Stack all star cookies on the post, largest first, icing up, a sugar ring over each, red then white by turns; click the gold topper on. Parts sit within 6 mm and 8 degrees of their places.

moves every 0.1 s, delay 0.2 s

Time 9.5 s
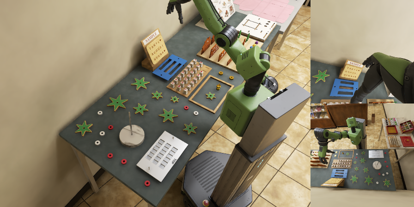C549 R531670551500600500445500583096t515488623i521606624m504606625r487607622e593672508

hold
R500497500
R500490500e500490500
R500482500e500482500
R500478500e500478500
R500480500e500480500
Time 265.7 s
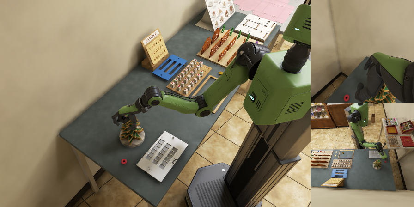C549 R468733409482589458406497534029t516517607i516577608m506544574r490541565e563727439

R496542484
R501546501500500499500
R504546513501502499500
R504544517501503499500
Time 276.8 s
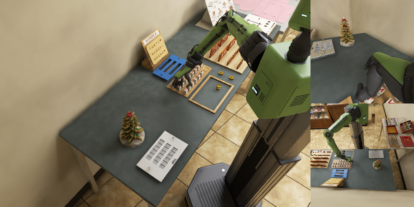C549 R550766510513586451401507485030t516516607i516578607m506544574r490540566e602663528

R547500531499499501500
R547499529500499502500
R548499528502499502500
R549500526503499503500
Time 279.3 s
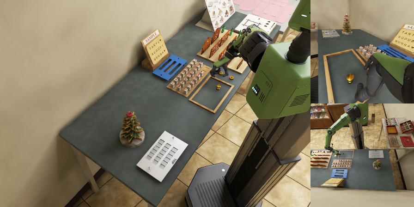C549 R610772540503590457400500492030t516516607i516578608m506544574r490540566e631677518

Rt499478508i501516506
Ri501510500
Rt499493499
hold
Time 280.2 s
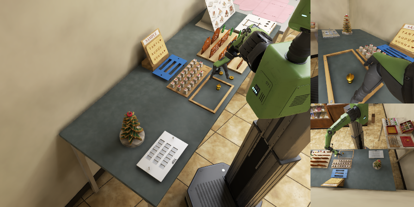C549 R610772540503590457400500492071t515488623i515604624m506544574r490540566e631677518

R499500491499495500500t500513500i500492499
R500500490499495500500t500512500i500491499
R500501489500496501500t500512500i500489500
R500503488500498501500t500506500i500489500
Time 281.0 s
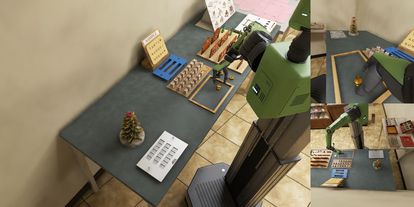C549 R610773532506590457401499483034t515512624i515579625m506544574r490540566e633673519

R500508499500504499500t500503500i500495500m500500498r500500498
R501507499500504499500t500502500i500500499m499500500r500499500
R501508499500504500500t500502500i500501500
R500508500500505500500m500500501r500500501
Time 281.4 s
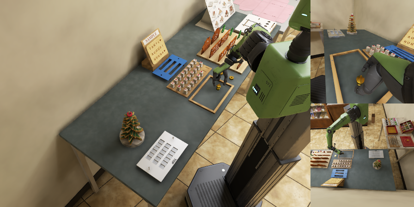C549 R610777530504590457401500489030t515515624i515576625m506544573r490540565e634676517

R500508500500504500500
R500507500500504500500
R500507500500504499500
R501506500500503499500
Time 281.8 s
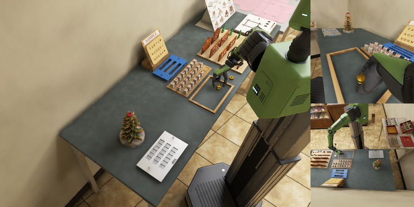C549 R610780530502590457400499495030t515516624i515578625m506544574r490540566e635678515

R500505500500502500500
hold
hold
hold
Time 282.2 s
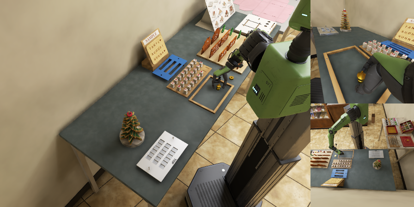C549 R610782530500590457400500500030t515516624i515578625m506544574r490540566e636681514

hold
Rt500504500i500496500
Rt500512500i500488500
Rt500512500i500488500
Rt500511500i501487500
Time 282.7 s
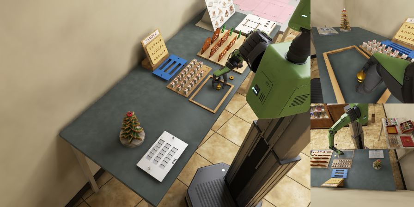C549 R610782530500590457400500500027t515517625i515576626m506544574r490540566e636681514

Rt500511500i501488500
Rt500510500i500494500
Rt500501499i500497499
Rt501505497i501493497m500500498r500500498
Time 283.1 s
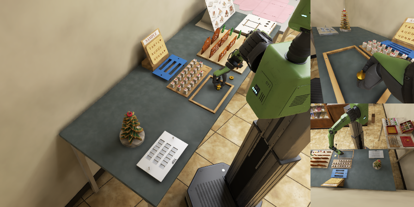C549 R610782530500590457400500500009t515530625i515563627m506544574r490540566e636681514

Rt501507497i502490496m500500497r500500497
Ri501492497
Rt501510498i501492498m500500497r500500497
Rt501507498i501495499m500500497r500500497
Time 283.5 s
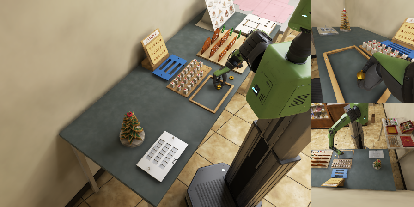C549 R610782530500590457400500500008t515529624i516561625m506544572r490540564e635681514

Rt500505499i500496500m500500497
R500499499m500500497r500501498
R496495499498499500500
R491489498496498501500i501494498m500500499
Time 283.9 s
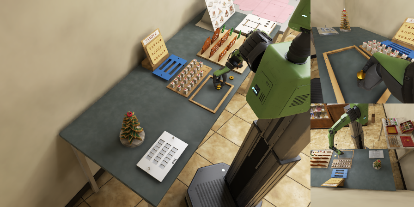C549 R610782530500590457400500500008t515530624i515562626m506544569r490540561e636681514

R484482495492496502500
R478475491489494502500
R470471487487492501500
R462471481486491500500
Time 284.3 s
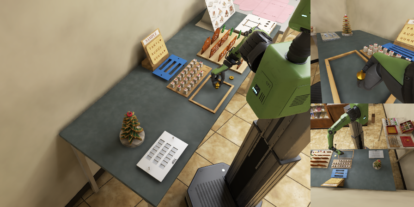C549 R605777528501586450400498496009t515529624i515561625m507544567r490541560e633679516

R457478475488492499500
R454486472492493499500
R453494469496495500500
R453499468500497500500
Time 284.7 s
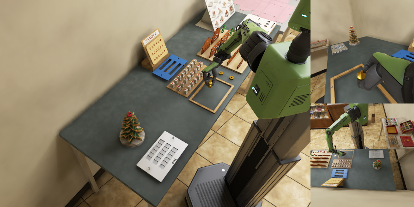C549 R589766519509576435401497484009t515529624i515561625m507544567r490541560e625672522

R454502467503499500500
R455503466504500499500
R456504465505502500500t501507498i501494498
R456503464506504500500t501508498i501493498m500500499r500501499
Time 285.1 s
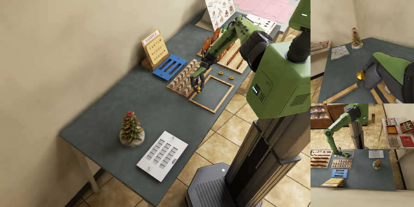C549 R569766505512576436402498479009t515529624i515561625m507544567r490541560e616668525

R456500464507505501500t501509498i501492498m500500498r500501498
R456497464508507503500t501509498i501491498m500500497
R457493464508509505500r500501498
R458489465507510506500m500501498
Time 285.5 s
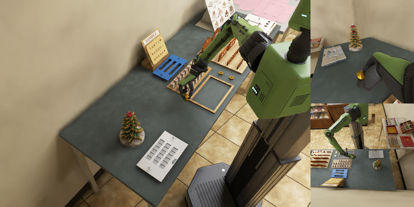C549 R550766489508582443401499485008t515530624i515561625m507544566r490542558e609668526

R459485467507511507500m500501498r500501498
R460481468507512507500
R461476469506512508500
R462471471505513508500t501506499i501494498r500499500
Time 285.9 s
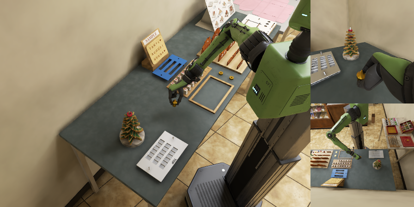C549 R531761475492587452400491500008t515530624i515561626m507545563r490543556e608673524

R464468473503515507500t501504499i501496499m500499502r500499502
R466466475501516507500t501505499m500499503r500499503
R466464477500517506500m500499504r500499503
R466462478499517505500
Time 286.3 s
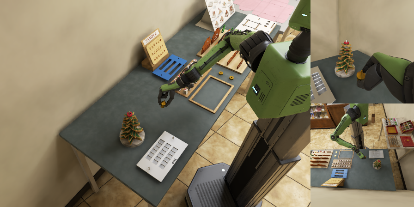C549 R515748463473588460404480519009t515529624i516562626m507545564r490542557e608685519

R466461478497518503500
R465462478495517501500
R463465476494516498500
R460471475493514495500
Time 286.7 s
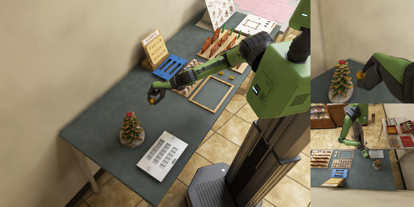C549 R500731453459585467414475544009t515529624i516562626m507544567r490542559e604704503

R459483476493510491500
R460495478495506489500
R468503482497503489500
R477506487498501491500
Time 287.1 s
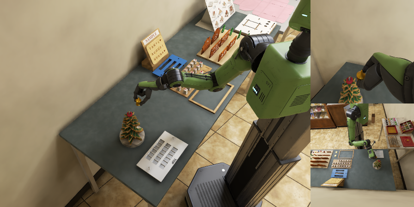C549 R483721442461585466421488560009t515529624i516562626m507544567r490542559e584719476

R486505491499500494500
R492503494499500497500
R497501497500500499500
hold
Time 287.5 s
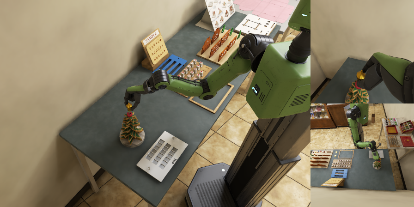C549 R475724436471589464421500562009t515529624i516562626m507544567r490542559e570718461

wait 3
R500500500
hold
R500501500
hold
R501500500
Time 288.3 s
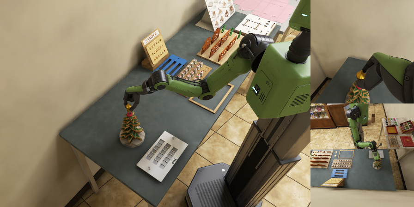C549 R474724436472589464421500561009t515529624i516562626m507544567r490542559e569718460

hold
hold
R500502500500500500500
R500504500
R500506499
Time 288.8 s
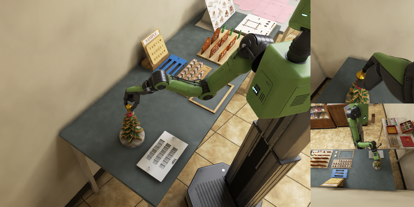C549 R474724436472589464421500561009t515529624i516562626m507544567r490542559e569718461

R500508499500499500500
R500509500
R500509500
R501507500
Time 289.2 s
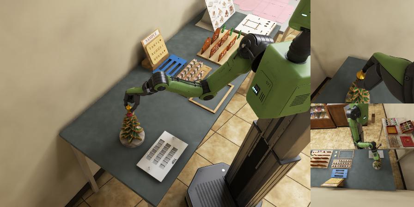C549 R474727436472589464421500561009t515529624i516562626m507544567r490542559e570719461

R501504500
hold
hold
R500502499t501507499i501493498m500500501r500500502
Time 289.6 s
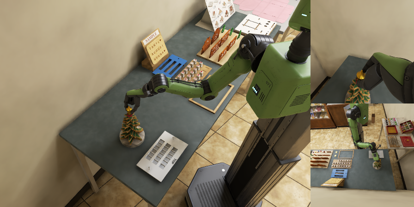C549 R474729436472589463420500561008t515530624i516562626m507544567r490542559e572719461

R500505499500499500500t501513497i502487496r500500501
R500508500t502520494i503480493m500500499r500500499
R500512500t502525491i504475490m500500497r500501497
R500516500t503529488i505471487
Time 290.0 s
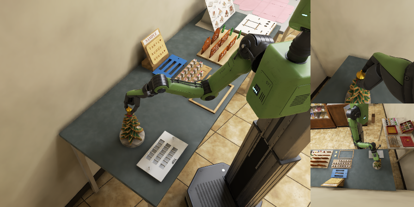C549 R474730436472589463420500560008t516530624i516561626m507544568r490542560e572719461

R500520501500499498500t502532486i506468484m500500497r500501498
R499518501t502535483i508464480m500501498r500501498
R500515500t502538480i508462477
Rt503540479i509460476
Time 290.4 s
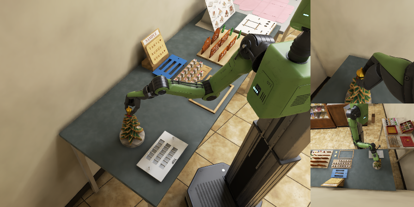C549 R474733436471588463420499559005t518532624i515560625m507544565r490543557e573720461

hold
hold
R499521501
R499526501501499497500
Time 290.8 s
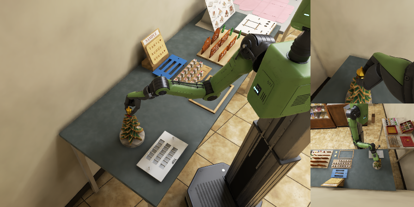C549 R475733436471588462419498559005t519533623i516561625m507545563r490543556e574720461

R499526501
hold
hold
hold
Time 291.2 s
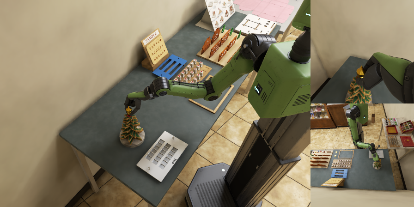C549 R475733436469587462419496558004t520534623i516561625m507545563r490543556e574720461

R499520501
R499515501
R498507501500502495500
R499500500
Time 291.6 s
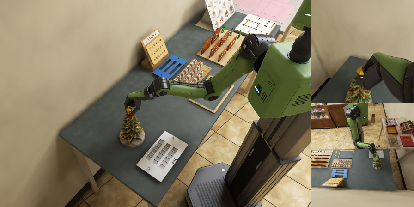C549 R475733436470588463419496558004t521534623i516561625m507545563r490543556e574720461

R499498501500502497500
R499497500
hold
hold
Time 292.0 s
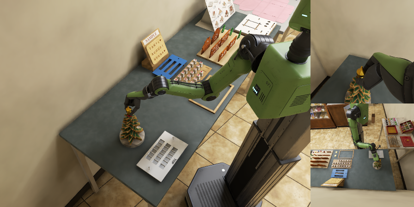C549 R474733436472589463420500560005t520533623i515561625m507545563r490543556e573720461

Rt500532485i507464482m500500499
Rt498525490i505471488m500501498r499501498
R500498500t498517494i504478492
R500491500r500500499
